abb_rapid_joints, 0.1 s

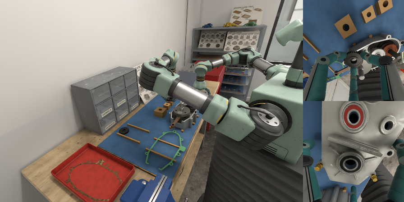R joints 106 35 -117 91 -103 87 19, 544 -214 36, 1 -2 -100, -99 -14 0, 142, tips 0 -99 136, 86 49 135, -85 49 136. L joints 112 26 -100 91 -105 108 -39, 515 112 166, -1 0 -100, 39 -92 0, 41, tips 0 28 146, 25 -14 146, -25 -14 146. Torso joints 352. Base. Camera -47 655 567, 72 -51 -47, -60 -80 -6
T_ROB_R: MoveAbsJ [106.0,34.5,-116.5,91.3,-103.2,87.2,18.6], vmax, fine, tool0;
T_ROB_R: g_MoveTo 142.1;
T_ROB_R: Set_thumb [0.0,-98.9,135.5];
T_ROB_R: Set_index [86.0,49.3,135.2];
T_ROB_R: Set_middle [-85.3,49.4,135.6];
T_ROB_L: MoveAbsJ [111.9,25.7,-100.5,90.7,-104.7,108.2,-38.8], vmax, fine, tool0;
T_ROB_L: g_MoveTo 41.3;
T_ROB_L: Set_thumb [0.0,28.5,146.5];
T_ROB_L: Set_index [24.5,-14.1,146.2];
T_ROB_L: Set_middle [-25.4,-14.4,146.1];
Set_torso [352.3];
Set_base [0.0,0.0,0.0];

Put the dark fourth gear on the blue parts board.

T_ROB_R: Set_index [85.7,49.1,135.4];
T_ROB_R: Set_middle [-85.1,49.2,135.8];
T_ROB_L: MoveAbsJ [109.3,32.6,-102.8,93.8,-106.8,105.3,-41.6], vmax, fine, tool0;
T_ROB_L: g_MoveTo 26.3;
T_ROB_L: Set_thumb [0.0,16.7,141.9];
T_ROB_L: Set_index [12.3,-6.3,141.2];
T_ROB_L: Set_middle [-12.4,-6.6,141.2];
Set_base [0.0,-0.2,0.0];
